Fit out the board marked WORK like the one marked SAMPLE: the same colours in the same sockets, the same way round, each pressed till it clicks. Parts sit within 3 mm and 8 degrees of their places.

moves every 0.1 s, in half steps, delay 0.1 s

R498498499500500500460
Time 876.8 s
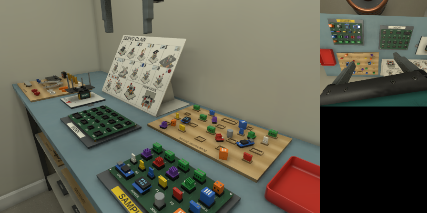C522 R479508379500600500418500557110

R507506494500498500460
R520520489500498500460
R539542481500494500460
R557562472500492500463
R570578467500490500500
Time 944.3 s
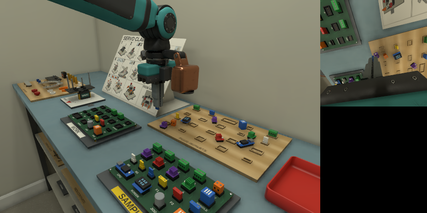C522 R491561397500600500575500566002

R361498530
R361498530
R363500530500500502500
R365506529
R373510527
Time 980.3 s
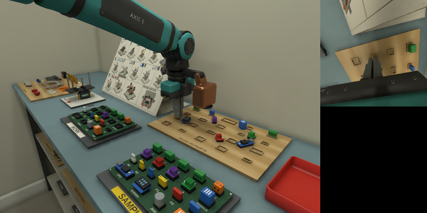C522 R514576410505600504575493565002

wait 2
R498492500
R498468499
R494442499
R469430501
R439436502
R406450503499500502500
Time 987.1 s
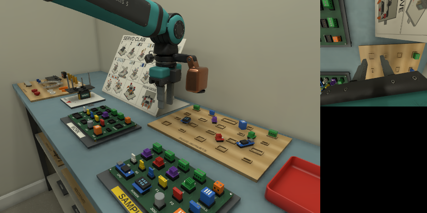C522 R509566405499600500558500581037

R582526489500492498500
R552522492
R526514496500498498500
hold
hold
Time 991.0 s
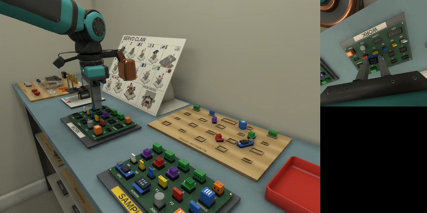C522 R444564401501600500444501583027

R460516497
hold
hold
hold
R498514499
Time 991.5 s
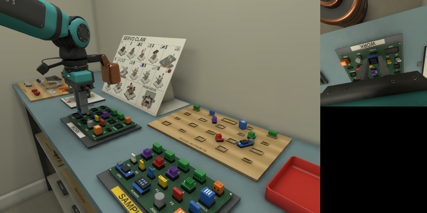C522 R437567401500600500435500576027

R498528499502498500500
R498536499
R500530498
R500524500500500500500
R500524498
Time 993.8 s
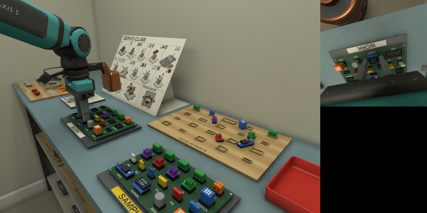C522 R437573401500600500435500576033

R515462494500502500500
R544458486500504500500
R579462476500508500500
R603472468500510500500
R615480465500510500500
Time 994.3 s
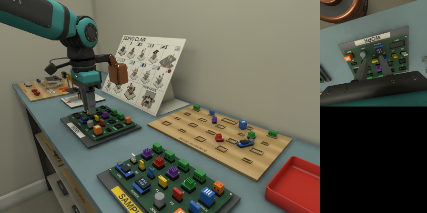C522 R448566398500600500438500578033

R621488466500510500500
R623494463500512498500
R625496463500512498500
R625498463500512498500
R625498463500510498500
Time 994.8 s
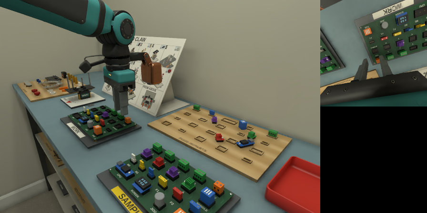C522 R475564390499600501445499583033

R625500465500510498500
R623498463500510498500
R623498463500512498500
R623498463498512499500
R625498463498512499500
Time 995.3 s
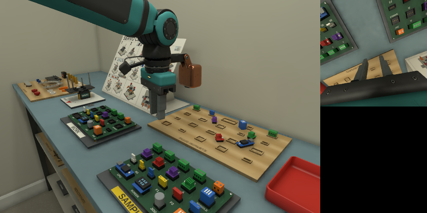C522 R502564383500600501452499588033

R625500465500510498500
R625500463500510498500
R623500465500510498500
R623502465500512498500
R623506465500512498500
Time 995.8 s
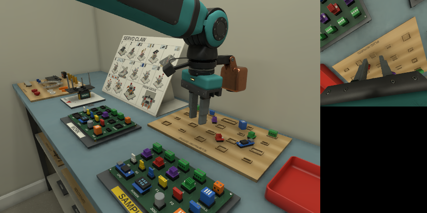C522 R529564375500600501459499591033

R617510465500510498500
R609516466500510498500
R592522472498508499500
R571526479498508499500
R544520488
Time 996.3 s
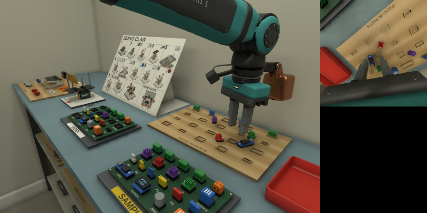C522 R552569369500600500466500594033

R521510493
hold
hold
hold
R498514500
R498530500
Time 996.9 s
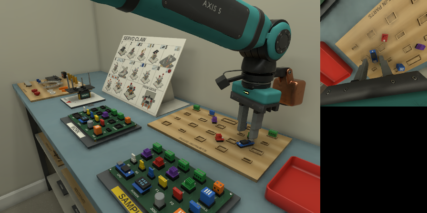C522 R555571368500600500467500594033

R498536500
R498528499
hold
R498502499502500500500
hold
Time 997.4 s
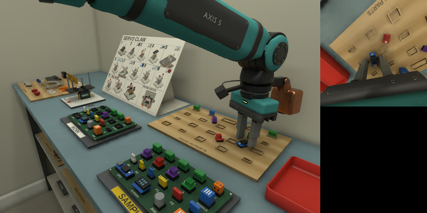C522 R555576368500600500467500594033

hold
hold
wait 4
R496496501500500500467
hold
hold
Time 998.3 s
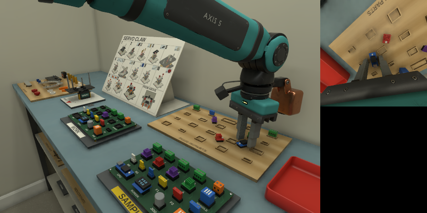C522 R555576368500600500467500594014

hold
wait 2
R498482500
R498454500
R482434504500492500500
R458430512500478500500
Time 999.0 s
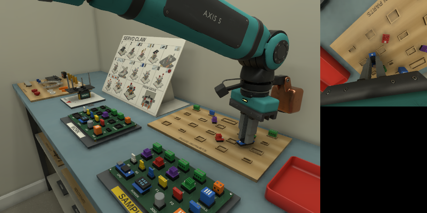C522 R555572368500600500467500594013

R425442523500464500500
R399456534500456500500
R382470540500450500500
R376482541500448500500
R376490541500448500500
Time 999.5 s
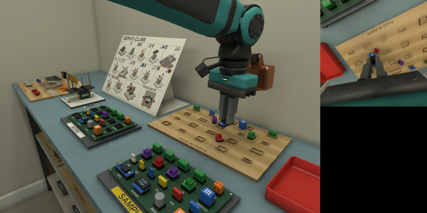C522 R537562374501600500441500580013

R374494542500448502500
R375496543500448502500
R375498543500448502500
R375498543500448502500
R374498542500448502500
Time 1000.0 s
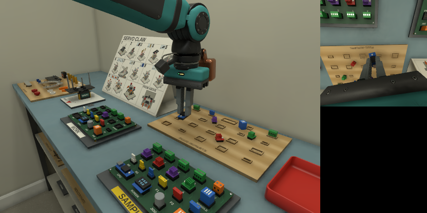C522 R510561384501600500414501551013

R374498542500448502500
R374498542500446502500
R374498542500446502500
R374498542502448501500
R374500542502448501500
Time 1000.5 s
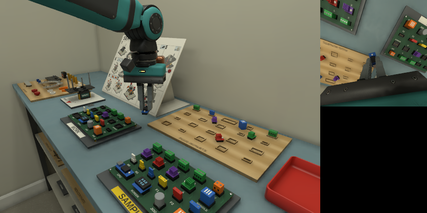C522 R483561393501600499401501513013

R374498542502448501500
R375500543500448502500
R375498543500448502500
R375500543500448502500
R376504541500448502500
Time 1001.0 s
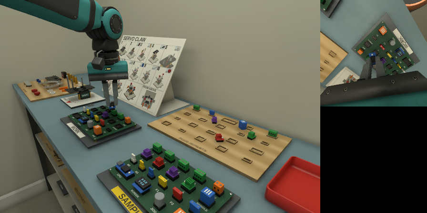C522 R456561402501600500404501473013

R380510540500450502500
R388516538500452502500
R403520533500458502500
R424522526500466502500
R450518516500478502500
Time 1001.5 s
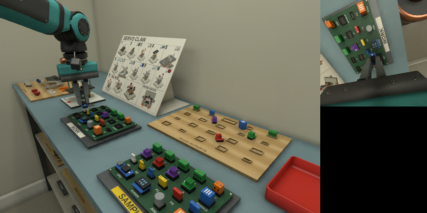C522 R431565411501600500419500441013

R475510508
hold
hold
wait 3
R501500496
hold
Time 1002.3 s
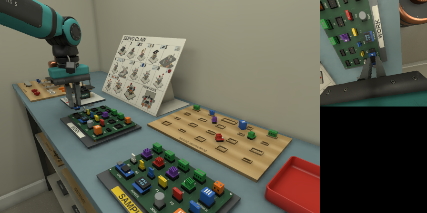C522 R427567412500600500424500435013

hold
hold
R501512498
R501528498
R500534498
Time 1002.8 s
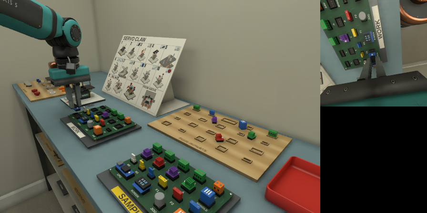C522 R427569412500600500424500435013

R500530498
R500524498
R500524498
R500522498
R500526498
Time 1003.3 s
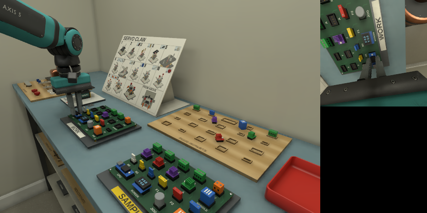C522 R427574412500600500424500435013

R500526498
R500524498
R500506498500498500500
R500492498
R500490498
hold
R500488498
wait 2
R500488498500500500510
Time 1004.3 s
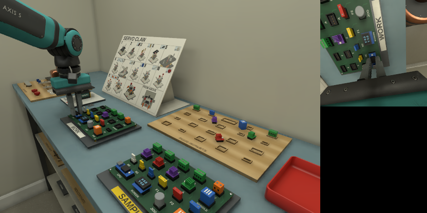C522 R427574412500600500424500435013

R500488498500500500509
hold
R501498498
hold
hold
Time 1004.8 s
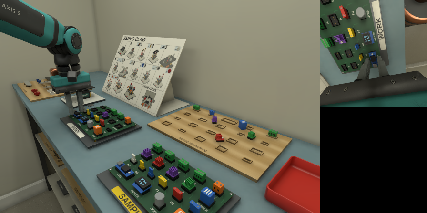C522 R427573412500600500424500435022

R500490498
R500474498
R517462494
R550458486
R586462480502498500500
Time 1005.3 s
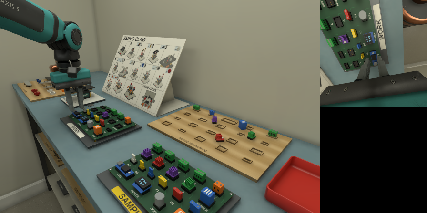C522 R430568411500600500424500435022

R613470474
R626482469501498498500
R634490469
R636494468
R636496468
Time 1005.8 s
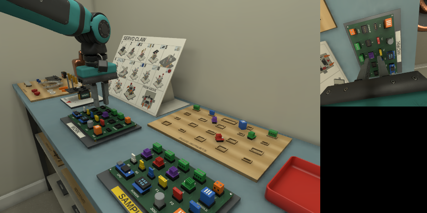C522 R457564406500600501425501434022

R636498468501500496500
R636498468
R634498469501498496500
R634498469
R634500469
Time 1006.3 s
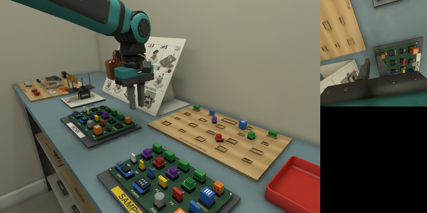C522 R486564399501600502425502434022

R636500468501498498500
R636500468
R637498470501500496500
R635498471
R635498471501498496500
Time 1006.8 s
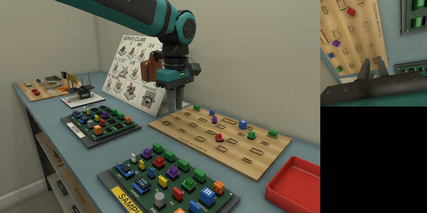C522 R516564393502600503426504433022

R634498469
R634498469
R634500469
R635500471
R635500471501498496500
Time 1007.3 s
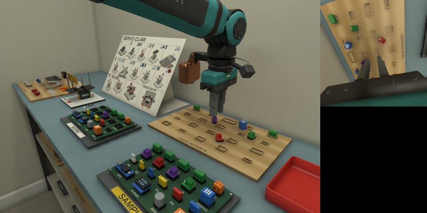C522 R546564387503600504426505432022

R633504471
R627508471
R619516472
R601522476
R578526482501500498500
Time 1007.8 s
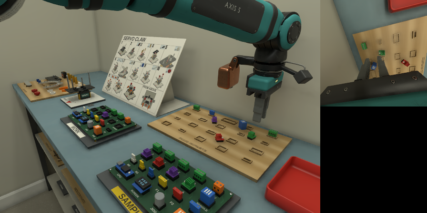C522 R573567381504600505427506432022

R549520489
R523510495
hold
hold
hold
hold
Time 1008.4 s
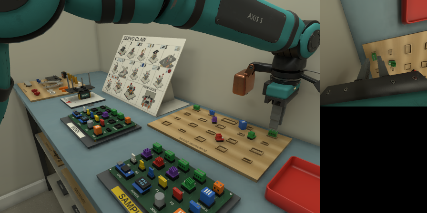C522 R580570379505600505427507432022

hold
R496496501
R494496501
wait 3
R498514500
R498530500
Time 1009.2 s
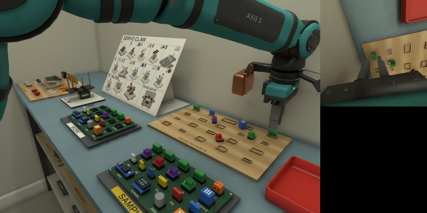C522 R580570380505600505427507432022

R498538500
R498528499
R496514499
hold
hold
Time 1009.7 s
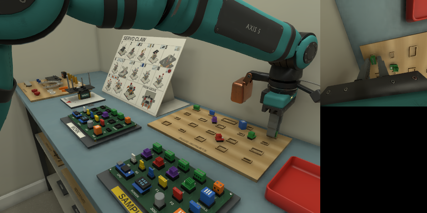C522 R580577380505600505427507432022

hold
R498496499500500498478
hold
hold
R498498500
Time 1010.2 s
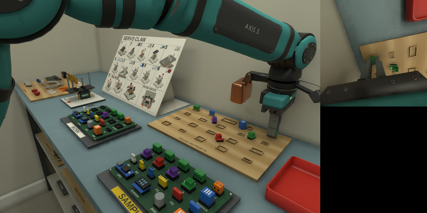C522 R580577380506600505427507432012

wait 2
R498492500
R498468499
R494442499
R470426503500500500500
R441430510
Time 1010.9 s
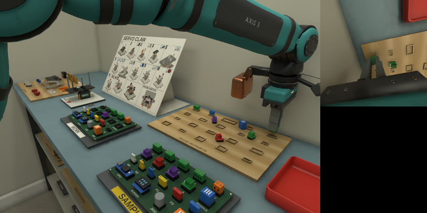C522 R578569380506600505427507432012

R408446517499500502500
R386458522
R375474527
R372484532
R373492536499502502500
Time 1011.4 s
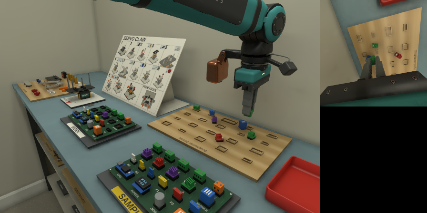C522 R555561385505600504427507432012

R373494538
R372496542
R372496542499500502500
R373498544
R375498545499502504500
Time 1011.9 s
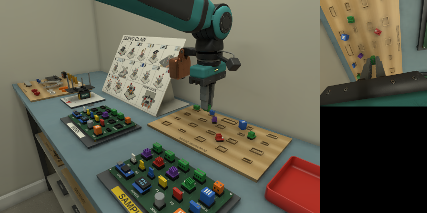C522 R528561394504600503427505432012

R375498547
R378496549
R378496549500502502500
R376496549
R376498549499502502500
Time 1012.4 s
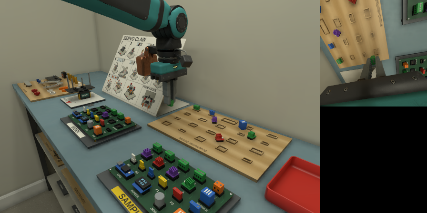C522 R498561406503600502425503433012

R376498549
R378498549
R378498549499502504500
R377502547
R379508545
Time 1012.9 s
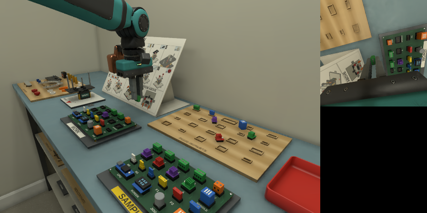C522 R471561416501600500425501434012

R384514541
R393518535500500502500
R416524528
R439524518
R465516510
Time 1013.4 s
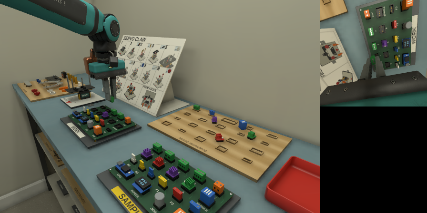C522 R453566423501600500425501434012

R484508504500502502500
hold
hold
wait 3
R501498496
R503498495
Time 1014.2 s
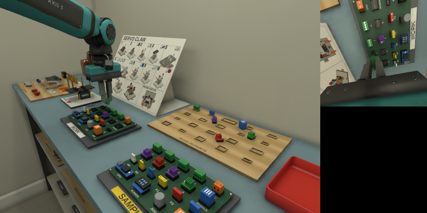C522 R451567423500600500424500435012

hold
hold
hold
R500512498
R500528498
